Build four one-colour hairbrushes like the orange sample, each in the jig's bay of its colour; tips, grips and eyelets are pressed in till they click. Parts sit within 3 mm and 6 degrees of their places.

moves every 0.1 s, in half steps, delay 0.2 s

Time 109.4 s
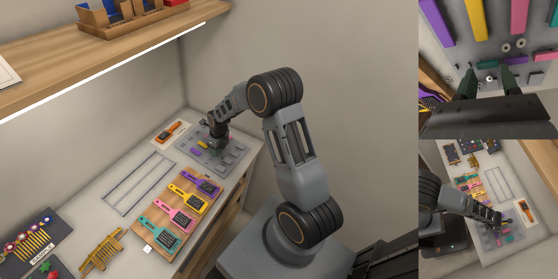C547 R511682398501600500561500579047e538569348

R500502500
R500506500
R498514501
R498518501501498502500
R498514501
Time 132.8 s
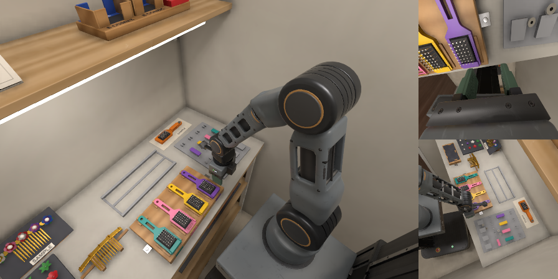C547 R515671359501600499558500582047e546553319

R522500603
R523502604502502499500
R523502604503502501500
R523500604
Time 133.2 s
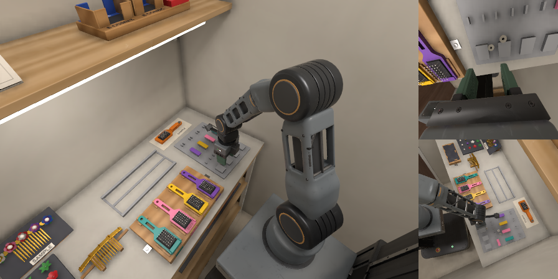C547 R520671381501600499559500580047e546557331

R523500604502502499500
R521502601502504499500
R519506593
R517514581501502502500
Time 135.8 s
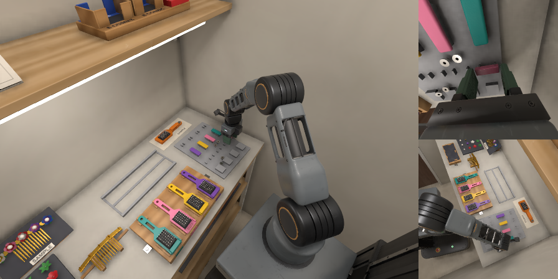C547 R528686419500600500562500579047e545578360

R500500500500500500490
R500500500500500500490
R500500500500500500490
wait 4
R500490500
R499476498
R498454494
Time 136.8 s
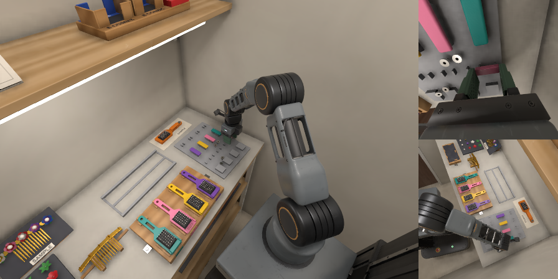C547 R528686419500600500562500579042e545578360

R495438487
R488442466
R479460442500498500500
R469482420
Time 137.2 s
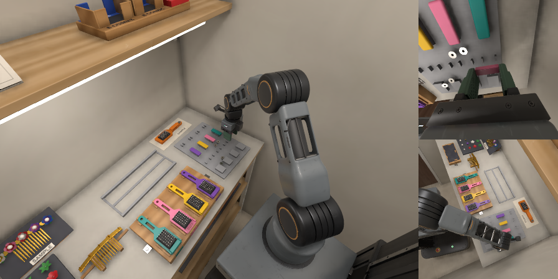C547 R527677418500600500562500579042e546573355

R464494407
R462500401500498500500
R462500401
R462500401498498501500
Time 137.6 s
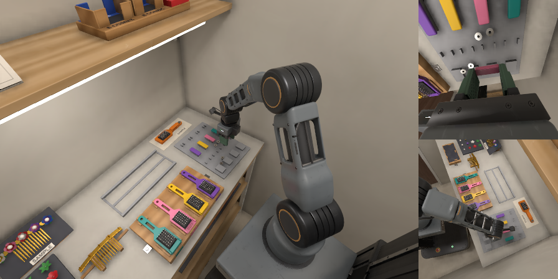C547 R521672402500600500561500579042e545564344

R462500401
R461502399498498501500
R462502401
R463500398498498501500
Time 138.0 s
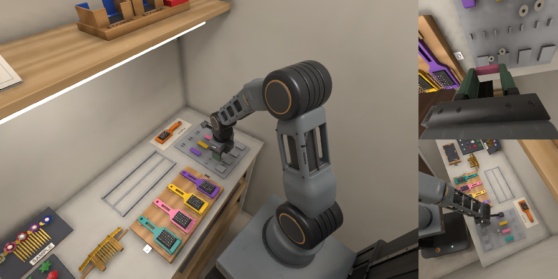C547 R513672381500600501560500580042e543558333

R461500399
R461500399
R462500401498498501500
R461500399
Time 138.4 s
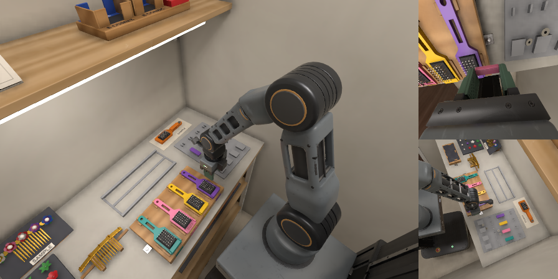C547 R505672359500600500559500581042e541554322

R461500399498498501500
R460500400
R460500402498498501500
R465504408
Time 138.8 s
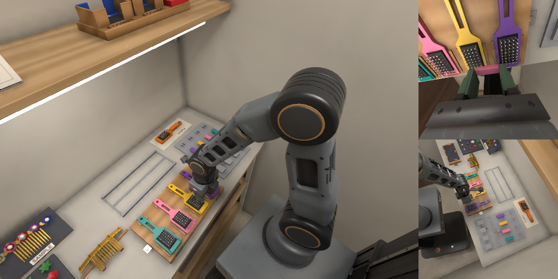C547 R497672337500600500558499582042e540553313

R469510420498498501500
R477518447
R485526471
R493530488
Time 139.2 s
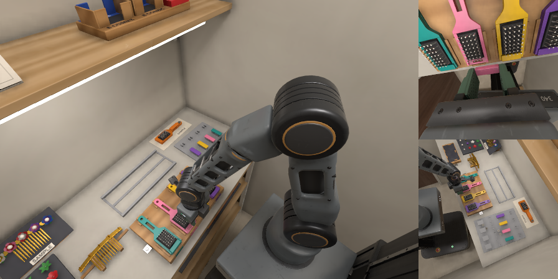C547 R490673318500600500557499582042e537553307

R497528497
R498518501
R498510501
R500504500
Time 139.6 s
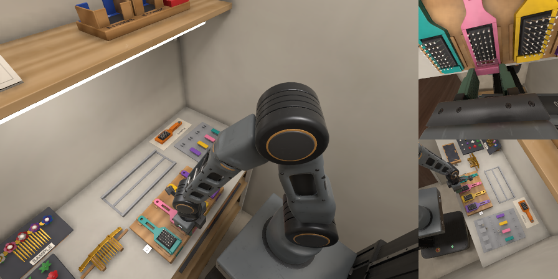C547 R488679314500600500557500582042e531555306

hold
hold
hold
R500502500502500499500
R500506500504500499500
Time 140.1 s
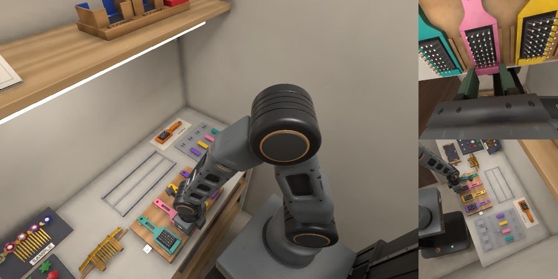C547 R488680314500600500557500582042e530556307

R502506499505500496500
R502506499
R500504500
R497502499
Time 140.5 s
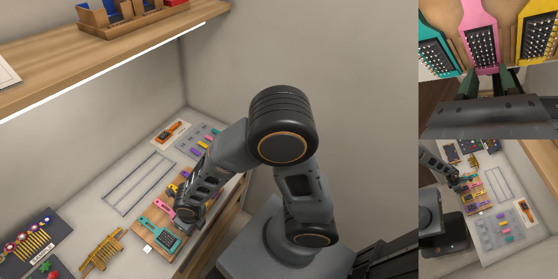C547 R489681314502600502557497582042e528557306

R499502498497500503500
R500504500495500504500
R501504502
R501504502
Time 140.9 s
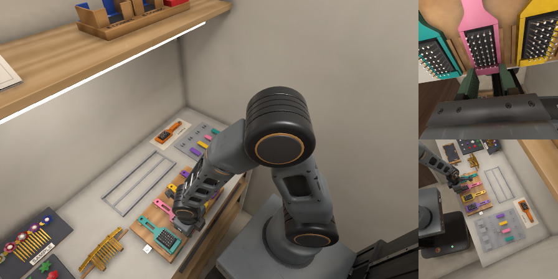C547 R488682314501600502557498582042e528557306

R500502500
hold
R498500501
hold
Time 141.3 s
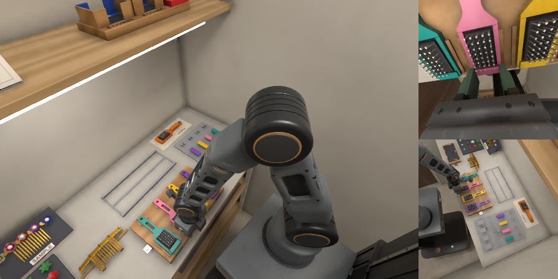C547 R488682314500600500557500582042e527557307

R498504501
R500506500
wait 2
R500504500500500500510
R500504500500500500509
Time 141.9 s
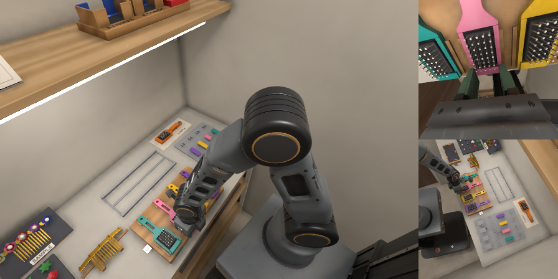C547 R488683314500600500557500582042e527557307

hold
hold
hold
hold
R506498498497500499500
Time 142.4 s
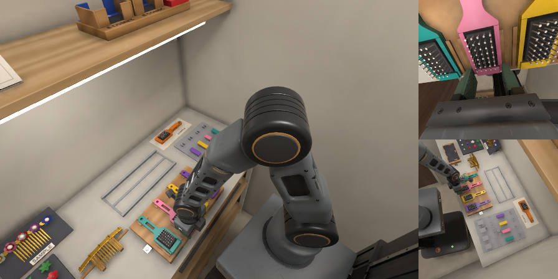C547 R488683314500600500557500582050e527557307

R511490494497500497500
R511486494497500497500
R505490496
hold
